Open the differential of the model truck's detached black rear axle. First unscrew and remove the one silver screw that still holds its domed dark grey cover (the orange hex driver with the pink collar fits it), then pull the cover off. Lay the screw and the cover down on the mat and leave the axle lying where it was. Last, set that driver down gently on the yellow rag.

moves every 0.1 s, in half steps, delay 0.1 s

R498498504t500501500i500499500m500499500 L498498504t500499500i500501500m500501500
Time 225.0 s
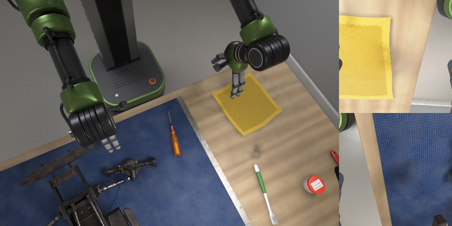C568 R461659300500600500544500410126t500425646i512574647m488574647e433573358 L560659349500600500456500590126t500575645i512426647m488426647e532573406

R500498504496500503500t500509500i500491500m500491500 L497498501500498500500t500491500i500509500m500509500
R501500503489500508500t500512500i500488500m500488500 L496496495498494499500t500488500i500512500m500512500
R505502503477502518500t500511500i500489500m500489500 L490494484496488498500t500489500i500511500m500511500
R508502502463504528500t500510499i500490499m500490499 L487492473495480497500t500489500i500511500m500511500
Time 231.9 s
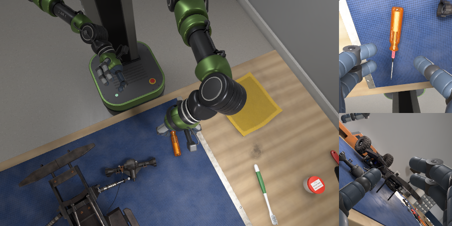C568 R466653334524466409440421514034t500474646i512525646m488525646e374648440 L516651295500600500402500480044t500531645i512470647m488470647e518605383

R501546503e502556501 L501546503e501552498
R499540502e502552501 L500538504e501548498
R499528502e502540501 L501528503e501536498
R501518503
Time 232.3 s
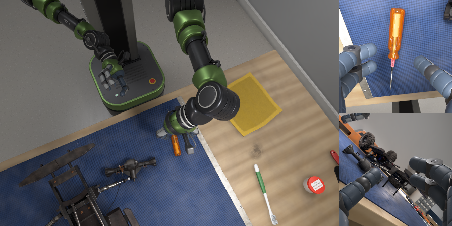C568 R466660334524466409440421514034t500474646i512525646m488525646e374657440 L516659295500600500402500480044t500531645i512470647m488470647e518614383

R501508503 L501506503
hold
hold
hold
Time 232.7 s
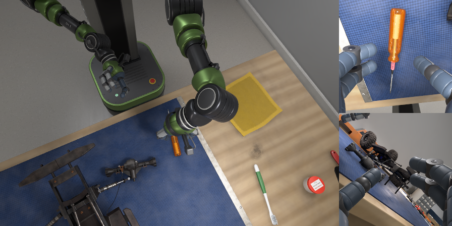C568 R466663334524466409440421514034t500474646i512525646m488525646e374659440 L516661295500600500402500480044t500531645i512470647m488470647e518616383

Lt500499500i500501500m500501500
L499506502t500496499i500503499m500503499
L499516502500498500500t500485496i500512497m500512497
L499530502t500496499i500503499m500503499
L502544501t500486496i500512497m500512497
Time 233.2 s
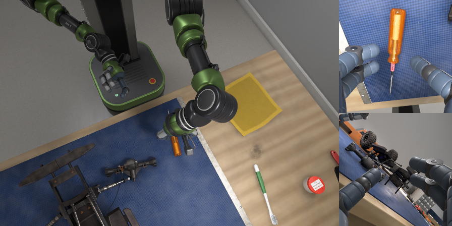C568 R466663334524466409440421514034t500474646i512525646m488525646e374659440 L516663295500600500402500479031t500523644i512476645m488476645e518616383

L502552501t500505502i500497501m500497501
L502552501
L501544503m500494502
L501534503i500497501m500497501
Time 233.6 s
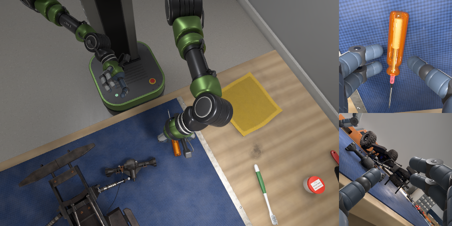C568 R466663334524466409440421514034t500474646i512525646m488525646e374659440 L516671295500600500402500479032t500525645i512476646m488476646e518617383

L501524503
L499514502
hold
hold
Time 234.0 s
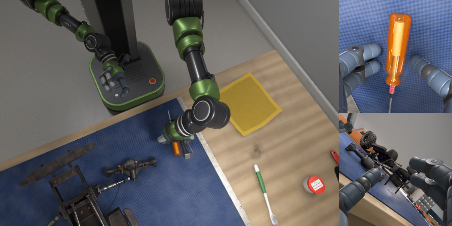C568 R466663334524466409440421514034t500474646i512525646m488525646e374659440 L517675295500600500402500479035t500527645i512474646m488474646e518617383

hold
Lt500496500i500504500m500504500
hold
Li500504500m500504500
Lt500496500i500504500m500504500
Lt500496500i500504500m500504500
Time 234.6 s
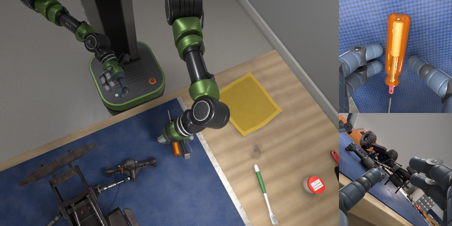C568 R466663334524466409440421514034t500474646i512525646m488525646e374659440 L516675294500600500402500479029t500524645i512477646m488477646e518617383

Lt500496500i500504500m500504500
Lt500496500i500504500m500504500
Lt500496500i500504500m500504500
Lt500496500i500504500m500504500
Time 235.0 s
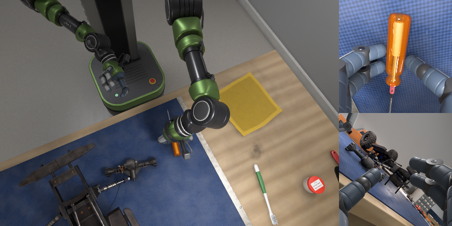C568 R466663334524466409440421514034t500474646i512525646m488525646e374659440 L516675294500600500402500479022t500520645i512481646m488481646e518617383

Lt500499500i500501500m500501500
Lt500488495i500508497m500508497
Lt500477489i500517493m500517493
Lt500470483i500523489m500523489
Lt500472485
Li500523490m500523490
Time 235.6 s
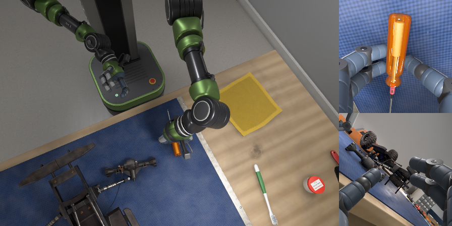C568 R466663334524466409440421514034t500474646i512525646m488525646e374659440 L516675294500600500402500479017t500517644i512483646m488483646e518617383

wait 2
L501494503
L501486503
L501472503
L498458504498502499500
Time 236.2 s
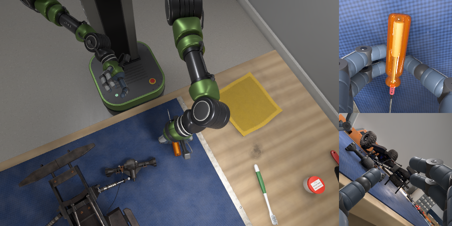C568 R466663334524466409440421514034t500474646i512525646m488525646e374659440 L516675294500600500402500479016t500517644i512483646m488483646e518617383

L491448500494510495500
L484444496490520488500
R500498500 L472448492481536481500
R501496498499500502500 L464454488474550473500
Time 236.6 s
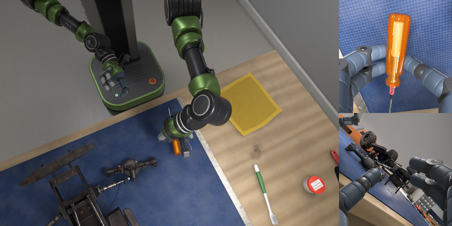C568 R466663334524466409440421514034t500474646i512525646m488525646e374659440 L515668294503600497401502483016t500517644i512483646m488483646e517617384

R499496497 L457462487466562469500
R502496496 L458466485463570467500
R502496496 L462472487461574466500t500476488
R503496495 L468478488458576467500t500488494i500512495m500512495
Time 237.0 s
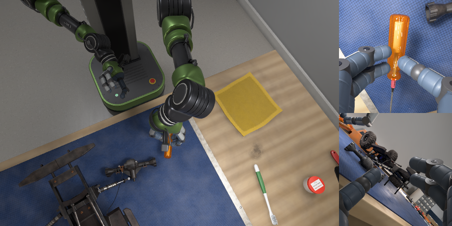C568 R466663334524466409440421514034t500474646i512525646m488525646e374660440 L510661291515596478403518513000t500501637i512495641m488495641e510622385

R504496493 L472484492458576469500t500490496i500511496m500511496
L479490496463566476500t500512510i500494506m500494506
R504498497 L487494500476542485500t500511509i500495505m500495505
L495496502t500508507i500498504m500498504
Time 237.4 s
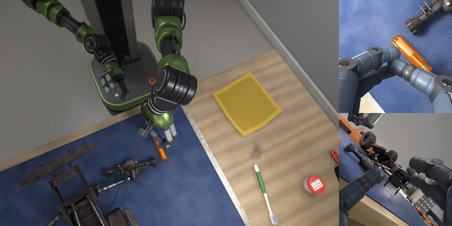C568 R466663332524466409440421514034t500474646i512525646m488525646e376660440 L505658288516585450420541544000t500501639i512496643m488496643e506630391

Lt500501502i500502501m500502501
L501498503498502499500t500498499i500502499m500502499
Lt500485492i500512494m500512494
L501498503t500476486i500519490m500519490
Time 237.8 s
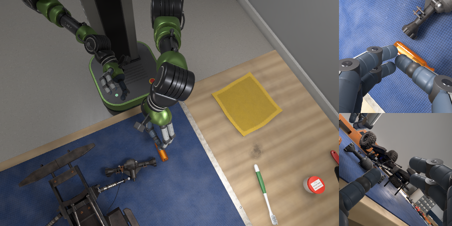C568 R466663332524466409440421514034t500474646i512525646m488525646e376660440 L504657288513582444426546549000t500508645i512494646m488494646e506632392

Lt500474483i500521488m500521488
Lt500482490i500514493m500515493
Lt500490495i500508496m500509496
Lt500498499i500503499m500503499
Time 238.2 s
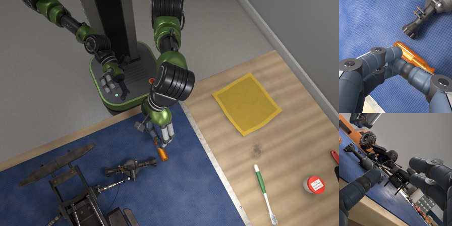C568 R466663332524466409440421514034t500474646i512525646m488525646e376660440 L504657288513582444426546549000t500501642i512499644m488499645e506632392

Lt500503501i500498501m500498501
Lt500505502i500497501m500497501
Lt500505501i500496501m500496501
L501498503502496501500t500510502i500491502m500491502
L501500503504490505500t500519503i500482502m500482502
L498502504509480509500t500522502i500478501m500478501
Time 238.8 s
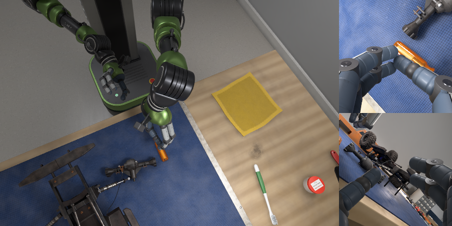C568 R466663332524466409440421514034t500474646i512525646m488525646e376660440 L504657288514582444426546549000t500506643i512494646m488494646e506632392

L498506504511470513500
L498508504516460517500i500490500
L498508504519454519500m500496500
L499508502520452522500i500499500
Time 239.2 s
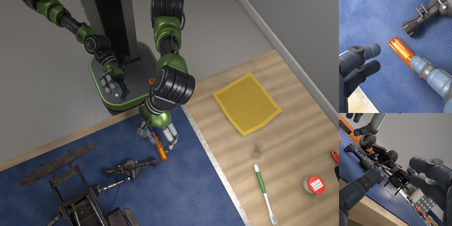C568 R466663332524466409440421514034t500474646i512525646m488525646e376660440 L504659288516587453415536537037t500528645i512474647m488473647e506630391

L499508502520450522500
L499508502520450522500t500499500i500501499m500501499
L498510504520450522500
L500510504520450522500i500501500m500501500
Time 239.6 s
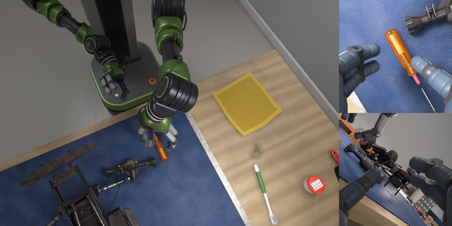C568 R466663332524466409440421514034t500474646i512525646m488525646e376660440 L504661289516594469404522515037t500528645i512474647m488474647e507626388

L500510504520448522500
L501510503520448522500
L501510503520450522500
L501512503521452520500
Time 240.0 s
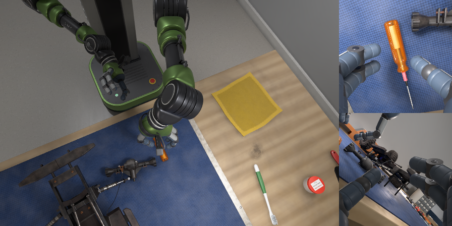C568 R466663332524466409440421514034t500474646i512525646m488525646e376660440 L503662289512598482401511491036t500527645i512474647m488474647e508622385

L501514503519454519500
L500522504516460517500
L500532504513468514500
L500538504509480509500
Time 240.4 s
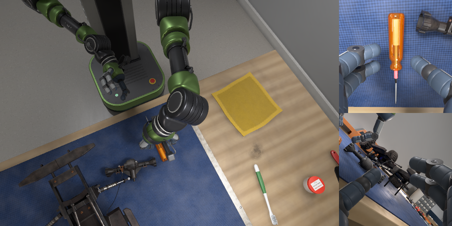C568 R466663332524466409440421514034t500474646i512525646m488525646e376660440 L503666290503600497407502464036t500527645i512474647m488474647e510619383

L501540503504488505500
L501538503
L501532503
L501522503
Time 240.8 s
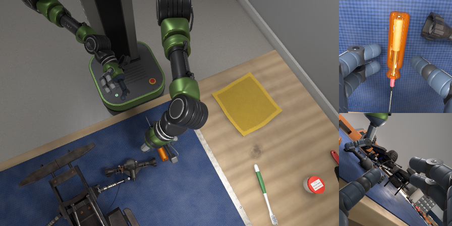C568 R466663332524466409440421514034t500474646i512525646m488525646e376660440 L503673290500600500410500457036t500527645i512474647m488474647e511618383

L501512503
hold
hold
hold
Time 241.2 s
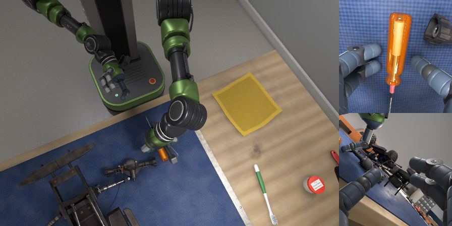C568 R466663332524466409440421514034t500474646i512525646m488525646e376660440 L503675290500600500410500457036t500527645i512474647m488474647e511619383

Li500501500m500501500
Lt500496500i500505500m500506500
hold
Lt500496500i500505500m500506500
Lt500496500i500505500m500506500
Lt500496500i500505500m500506500
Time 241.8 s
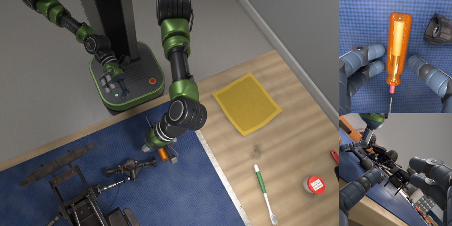C568 R466663332524466409440421514034t500474646i512525646m488525646e376660440 L503675290500600500410500457027t500523645i512479647m488480647e511619383

Lt500496500i500505500m500506500
Lt500496501i500505500m500506500
Lt500501500i500506499m500501499
Lt500493497i500506498m500507497
